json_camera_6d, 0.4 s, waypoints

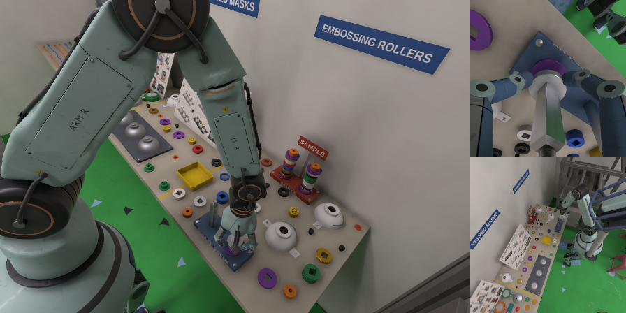R 1 241 666, -11 76 64, -78 -46 42, 40, tips 0 -28 146, 24 14 146, -25 14 146. Base. Camera 678, 11 -76 -65
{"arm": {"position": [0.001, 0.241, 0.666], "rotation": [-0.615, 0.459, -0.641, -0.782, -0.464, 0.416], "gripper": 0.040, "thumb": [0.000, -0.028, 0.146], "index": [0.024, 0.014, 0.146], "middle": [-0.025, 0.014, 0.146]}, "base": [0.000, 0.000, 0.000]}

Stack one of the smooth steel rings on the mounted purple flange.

{"arm": {"position": [0.000, 0.247, 0.670], "rotation": [-0.605, 0.468, -0.644, -0.789, -0.456, 0.411], "gripper": 0.026, "thumb": [0.000, -0.015, 0.141], "index": [0.008, 0.004, 0.139], "middle": [-0.009, 0.005, 0.139]}, "base": [0.000, 0.000, 0.000]}
